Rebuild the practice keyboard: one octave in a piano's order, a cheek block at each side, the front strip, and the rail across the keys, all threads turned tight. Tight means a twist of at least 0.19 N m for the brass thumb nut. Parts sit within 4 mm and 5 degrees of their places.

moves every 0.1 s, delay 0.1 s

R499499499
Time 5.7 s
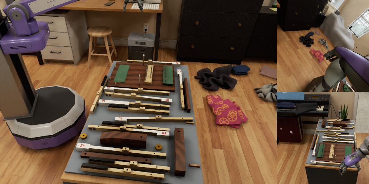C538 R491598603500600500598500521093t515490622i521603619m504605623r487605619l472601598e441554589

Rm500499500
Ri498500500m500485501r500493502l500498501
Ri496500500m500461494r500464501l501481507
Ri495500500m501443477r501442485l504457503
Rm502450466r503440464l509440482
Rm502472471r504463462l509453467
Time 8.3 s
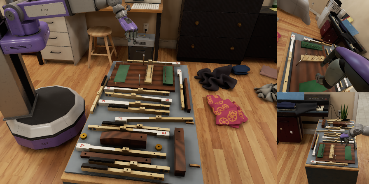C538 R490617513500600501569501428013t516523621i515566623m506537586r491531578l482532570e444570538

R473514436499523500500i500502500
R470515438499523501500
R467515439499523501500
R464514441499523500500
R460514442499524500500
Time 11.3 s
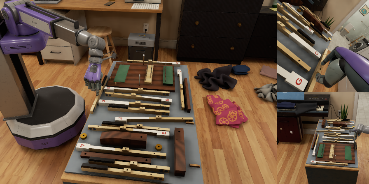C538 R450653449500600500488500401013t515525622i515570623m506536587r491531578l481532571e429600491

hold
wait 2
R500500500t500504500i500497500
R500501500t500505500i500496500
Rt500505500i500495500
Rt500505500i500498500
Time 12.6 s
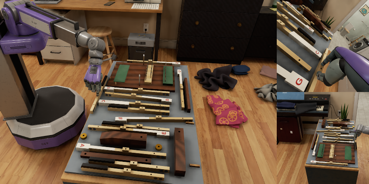C538 R449654449500600500488500401003t515531621i515565623m506535583r492531575l483531567e429602491

Rm500499496r500499496l501500496
Rm501499496r500499496l501499496
R500499501m501499496r500499496l501499496
R500496501m500499496r500499496
R500491501m500499496r500499496l500500498
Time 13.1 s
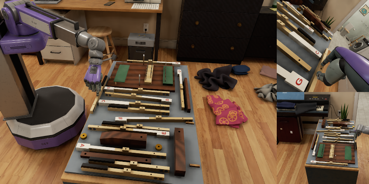C538 R449654449500600500488500401002t515531622i515564622m507533577r492529570l484530560e429601491

R499482500i503480494m500499496r500500496
R499475500
R500467500t502519493i503481495m500500497r500500497l500501499
R500464501t502520492r500500497
R503464501500498500500i503479494m500501498
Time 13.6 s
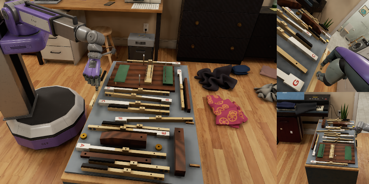C538 R449644449500600500488500401002t515531622i515564622m507532572r492528566l483530557e428593491

R508466502500496500500i503481495r500501498
R518473504501491500500t502519493i503482495
R530480508502485500500
R543488513502478500500t502518493i503483495
R552495518502474500500t502520493i503481495
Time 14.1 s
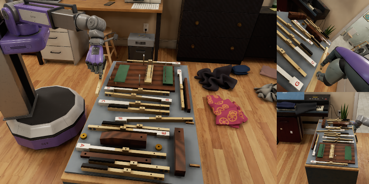C538 R457629451500600502501502400003t515530622i516564622m507532570r492529564l483531557e432580492

R557498523503471500500t502521492i503480494
R557499526503469500500i503479494
R556499530503468501500
R555499534503468501500t503520492
R553499537503467501500
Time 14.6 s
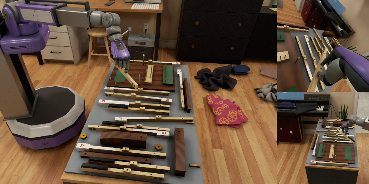C538 R485628463495600505550507414002t514531622i517564623m507533570r492529564l483531557e448578494

R549499540503466501500
R546499543503465502500
R544500545503465502500
R537503542502468502500
R529507536502473501500
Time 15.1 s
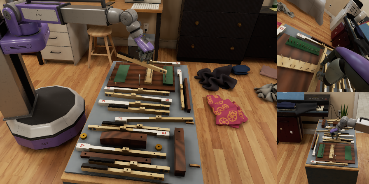C538 R511628484487599505590514458002t514531621i517564623m507533570r492529564l483531557e468576500

R519511525501482501500
R511512516501489501500
R504511508501494500500
R500508502
R499504500t504520493
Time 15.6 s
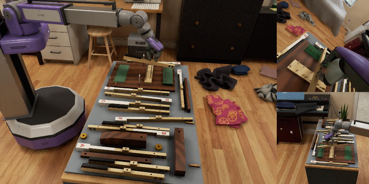C538 R520633496484599502598516488002t515531621i517564623m507533570r492529564l483531557e477580504

hold
hold
hold
hold
hold
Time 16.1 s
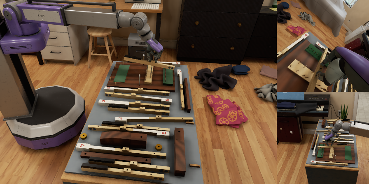C538 R520635496484599502598516488002t516531622i517564623m507533570r492529564l483531557e477582504

R499498500
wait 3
R497498499501502499500
R497498498501504499500
R497499498
R499499499
hold
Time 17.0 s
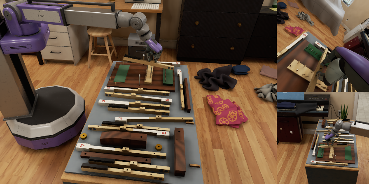C538 R520635495485599503598515485002t516531622i517564623m507533570r492529564l483531557e476582503

hold
hold
R499499501501500499500
R500501501
R500503500
R499504500
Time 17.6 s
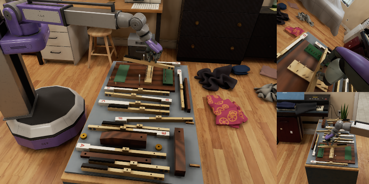C538 R520635495486599504598515485002t516531622i517564623m507533570r492529564l483531557e476582503

R498504500
R498504500
R498504500500500497500
R497504501499500494500
R496504501499500493500
